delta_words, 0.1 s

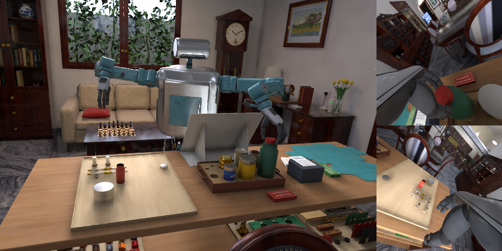R -411 298 1329, 0 100 0, 1 0 -100, 67, tips 16 6 124, 24 87 125, 7 88 126. L 387 361 1103, -1 100 0, -71 0 71, 54, tips 15 -12 124, 24 -81 125, 7 -82 125. Base. Camera 1391, 2 28 96, 100 -6 0

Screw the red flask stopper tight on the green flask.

R right 0 tipaway 0 open 1t500499500i500500500m500500500 L right 1 down 1 ccw 30 tipright 1 open 1i500500500m500499500
